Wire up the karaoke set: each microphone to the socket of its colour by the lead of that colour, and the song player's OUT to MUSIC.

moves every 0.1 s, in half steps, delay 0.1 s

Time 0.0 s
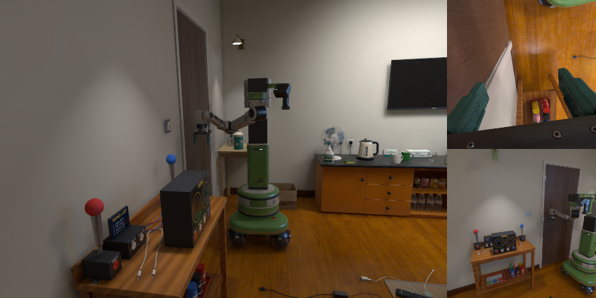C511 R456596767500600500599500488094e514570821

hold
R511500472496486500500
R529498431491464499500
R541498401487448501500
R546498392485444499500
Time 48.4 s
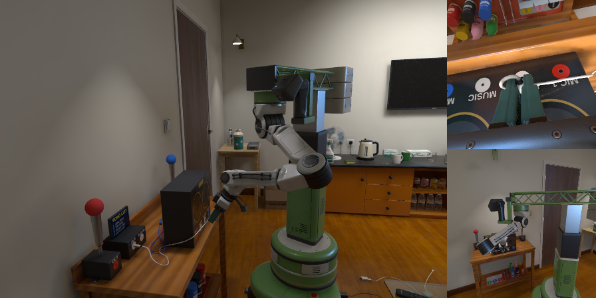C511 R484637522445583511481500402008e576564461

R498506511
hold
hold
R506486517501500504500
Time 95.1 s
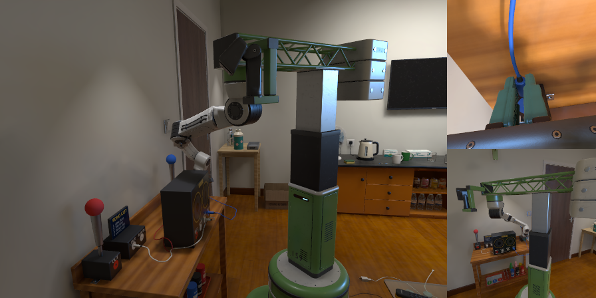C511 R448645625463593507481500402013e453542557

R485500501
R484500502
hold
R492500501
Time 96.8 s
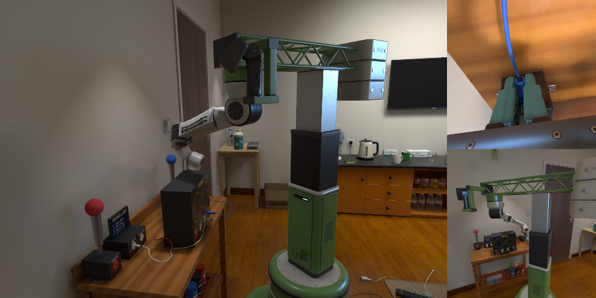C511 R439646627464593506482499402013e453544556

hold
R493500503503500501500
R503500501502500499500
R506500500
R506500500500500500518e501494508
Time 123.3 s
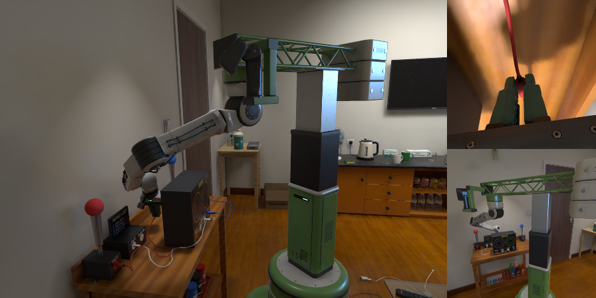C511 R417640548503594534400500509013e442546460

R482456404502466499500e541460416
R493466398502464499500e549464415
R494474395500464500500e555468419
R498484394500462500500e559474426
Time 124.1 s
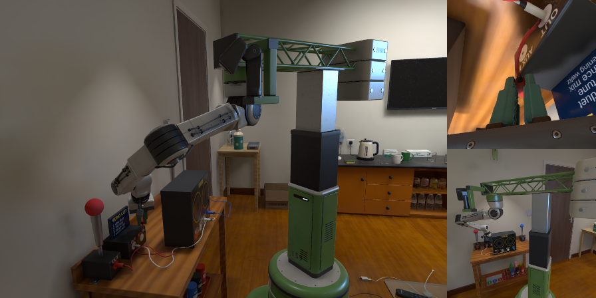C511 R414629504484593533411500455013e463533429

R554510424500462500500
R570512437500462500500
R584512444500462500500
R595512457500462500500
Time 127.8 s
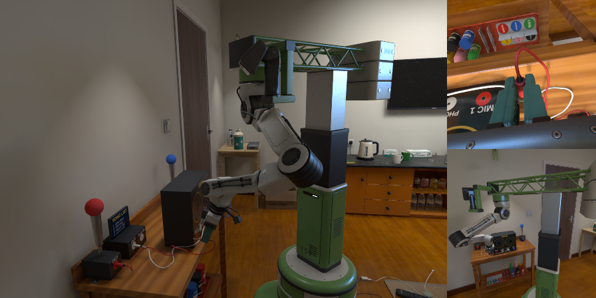C511 R480638484464593506483500402013e553550424

hold
hold
hold
hold
R503508525
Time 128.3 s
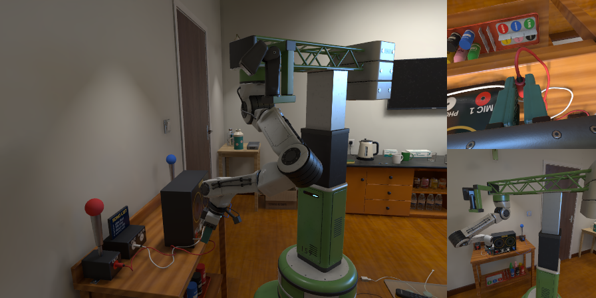C511 R480638484464593506483500402013e553549424

R506518549
R510524565
R511524567
R509522563
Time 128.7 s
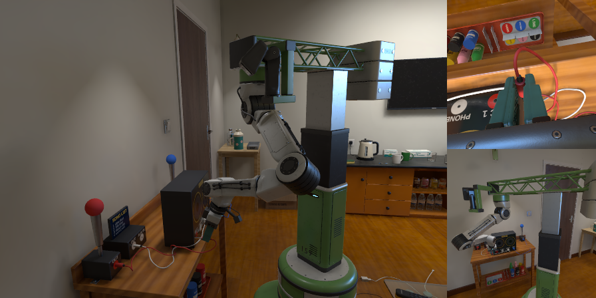C511 R481641492464593506483500402013e553558428

R506518555
R504512537
R499506520
R495504508
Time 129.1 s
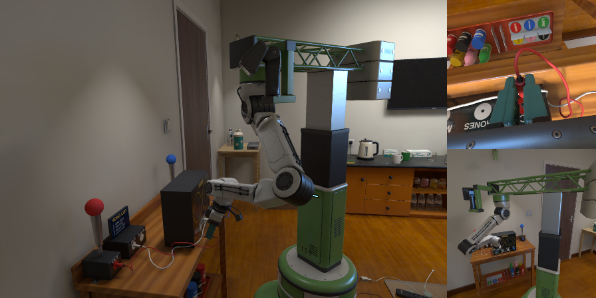C511 R483645503464593506483500402013e551568434

R491502505
R488500502
R485498501
R488498502
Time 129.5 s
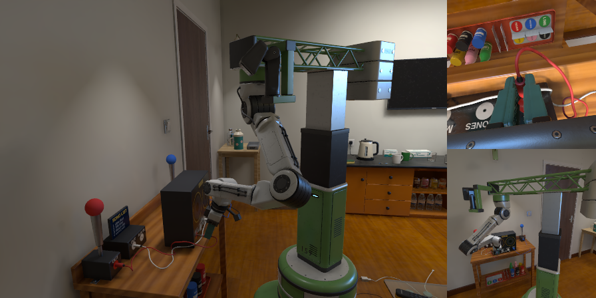C511 R481646505464593506483500402013e550570435

hold
hold
R500500500
hold
R496500501
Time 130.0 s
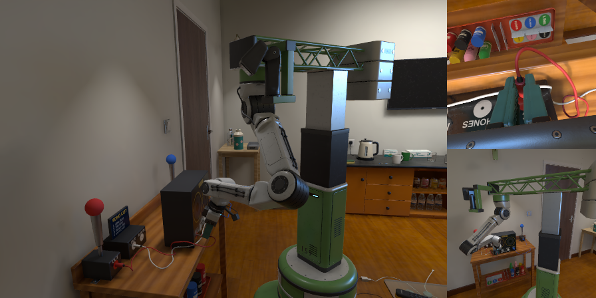C511 R479646505464593506483500402012e548570435

R488498502
R482498505
R482498505
R484498504
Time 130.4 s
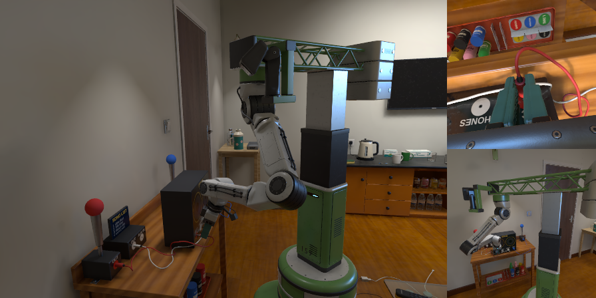C511 R477646505464593506483500401012e547571436

R486498503
R484498504
R480500503
R478500504
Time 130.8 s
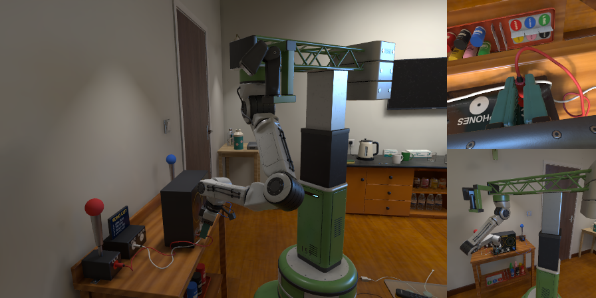C511 R476646505465594506483500401013e545572436

R476500505
R478500504
R478500504
R480498503
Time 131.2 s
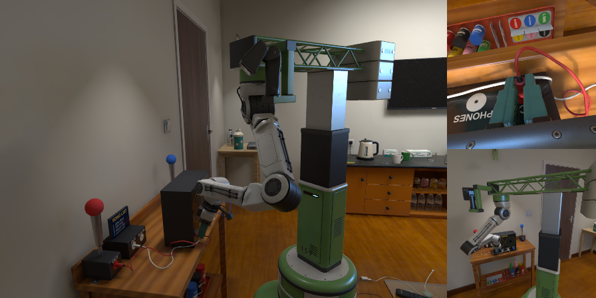C511 R474646506465594506483500401013e543573437

hold
hold
R494500502501500504500
R503500501501500502500
R506500500
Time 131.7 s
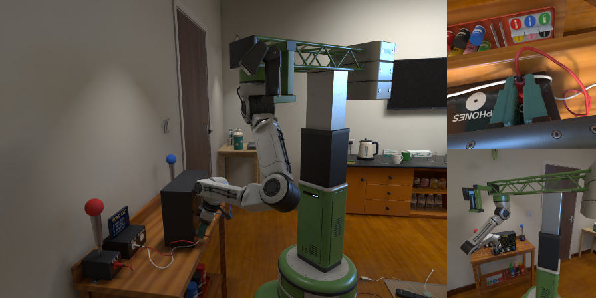C511 R474646506466594506483500401013e543573437

R506500500500500500518
R503500501
R501500502
hold
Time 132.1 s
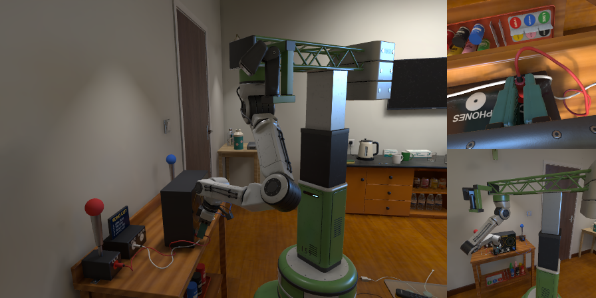C511 R474646506465594506483500401013e543573437

hold
R500498500
hold
hold
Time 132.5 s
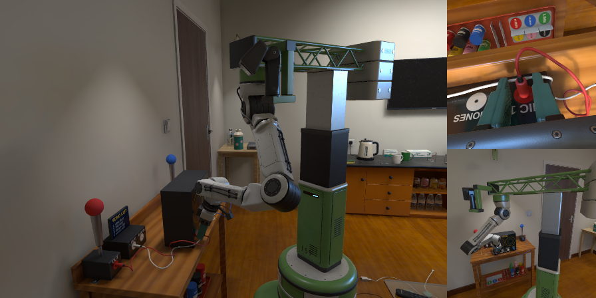C511 R474646506466594506483500401031e543573437

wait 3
R506478498
R512456498
R517442494
R522444490499500498530
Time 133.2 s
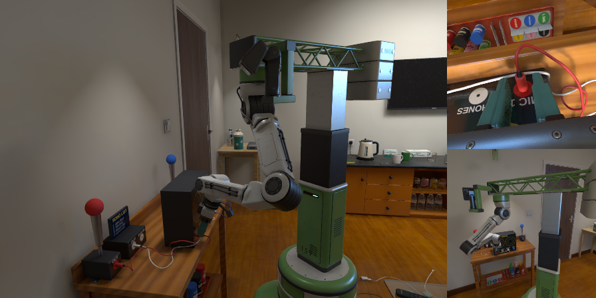C511 R475643505466594506483500401031e544572436

R525452475
R527462464500500496500
R532468449500500496500
R532470438500500494500
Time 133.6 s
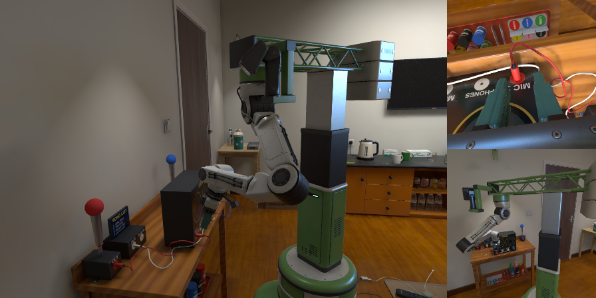C511 R480631501467594506483500401038e548564431

R528474429
R520480428498500494500
R514488437498500494500
R509492451
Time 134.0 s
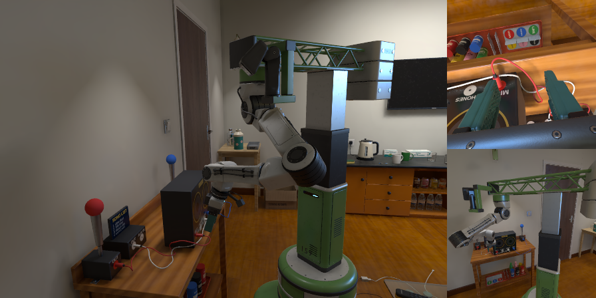C511 R485626489470595505483500401061e557547424

R506494472
hold
hold
hold
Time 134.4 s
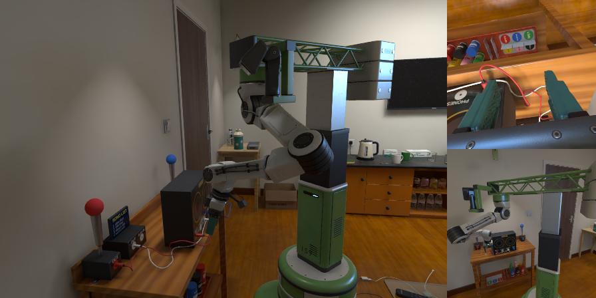C511 R487624480472596505483500401061e560540423

hold
hold
hold
hold
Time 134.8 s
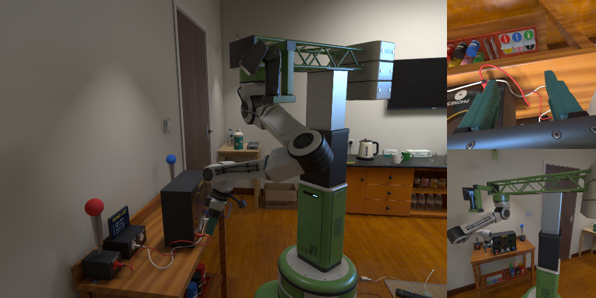C511 R487624480472596505483500401061e560540423

hold
hold
R500500500
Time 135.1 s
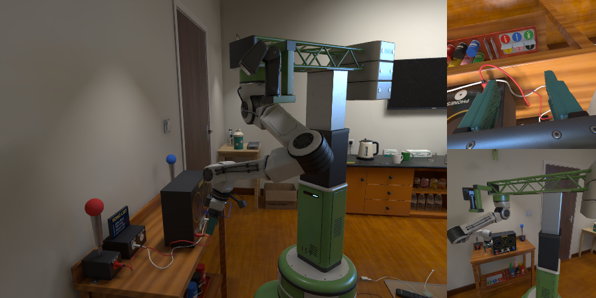C511 R487624480472596505483500401061e559540423

done
